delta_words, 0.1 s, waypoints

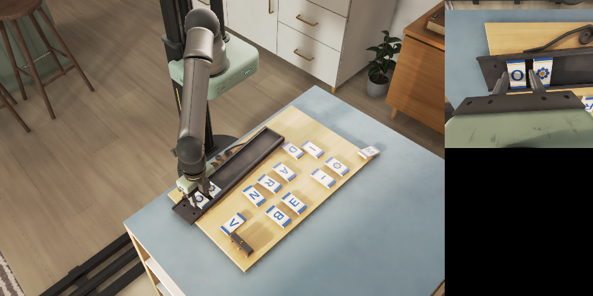R -147 1059 737, 0 100 0, 69 0 72, 43. Base. Camera 1091, -5 75 66, 100 7 0

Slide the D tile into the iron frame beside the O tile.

R right 4 up 18 away 3 tipaway 0 open 9 B500500500
